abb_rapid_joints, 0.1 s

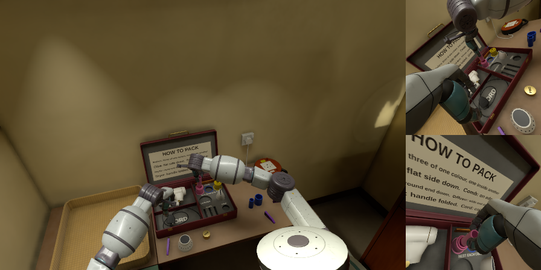R joints 127 5 -83 67 51 -95 84, 933 114 167, 0 0 -100, 89 -45 0, 20, tips 22 38 153, 30 79 154, 6 79 155. L joints 137 74 -85 115 87 -67 18, 701 332 228, 0 1 -100, -91 42 1, 47, tips 21 -24 154, 30 -91 155, 6 -92 154. Torso joints 275. Base. Camera -149 355 1249, 80 -20 -57, -27 -96 -3
T_ROB_R: MoveAbsJ [127.4,5.2,-82.6,66.7,50.9,-94.8,84.0], vmax, fine, tool0;
T_ROB_R: g_MoveTo 20.2;
T_ROB_R: Set_thumb [22.0,38.3,153.3];
T_ROB_R: Set_index [29.8,79.0,154.2];
T_ROB_R: Set_middle [5.6,78.9,154.7];
T_ROB_L: MoveAbsJ [136.7,74.0,-85.4,115.3,87.2,-66.9,18.2], vmax, fine, tool0;
T_ROB_L: g_MoveTo 47.3;
T_ROB_L: Set_thumb [21.2,-23.9,153.6];
T_ROB_L: Set_index [29.6,-91.3,155.0];
T_ROB_L: Set_middle [5.6,-92.1,154.4];
Set_torso [274.9];
Set_base [0.0,0.0,0.0];

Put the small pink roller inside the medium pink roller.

T_ROB_R: MoveAbsJ [127.2,5.4,-82.8,67.2,50.4,-94.7,84.4], vmax, fine, tool0;
T_ROB_R: g_MoveTo 5.4;
T_ROB_R: Set_thumb [22.1,45.8,151.2];
T_ROB_R: Set_index [29.2,75.7,153.2];
T_ROB_R: Set_middle [6.3,74.4,153.1];
T_ROB_L: Set_thumb [21.3,-24.1,153.6];
T_ROB_L: Set_middle [5.6,-92.5,154.3];
Set_base [-0.1,0.3,0.0];
